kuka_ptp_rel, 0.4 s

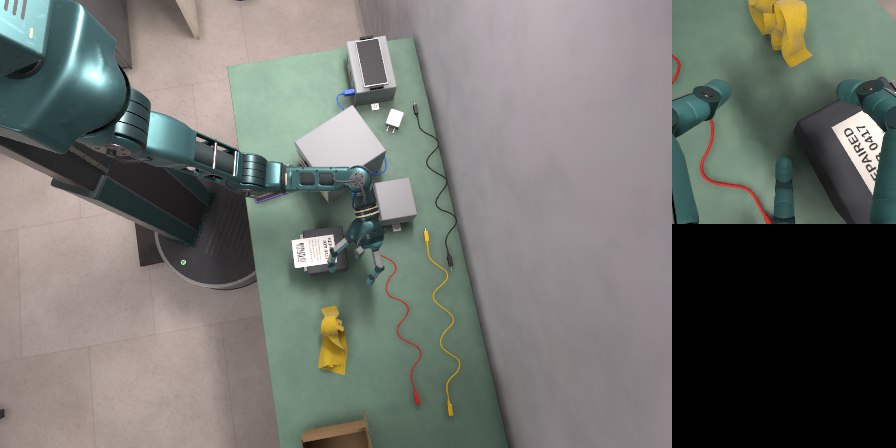R joints -15 26 71 -71 -75 -140, 595 -74 94, -3 -71 -70, -85 39 -36, 100, tips 0 -58 152, 50 29 153, -50 29 153. Torso joints 706. Base. Camera 586 -197 1253, -6 19 -98, 96 29 0

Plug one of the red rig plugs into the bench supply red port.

PTP_REL {A1 0.76, A2 -1.86, A3 1.63, A4 0.67, A5 0.81, A6 -0.20}
GRIP(100.2)
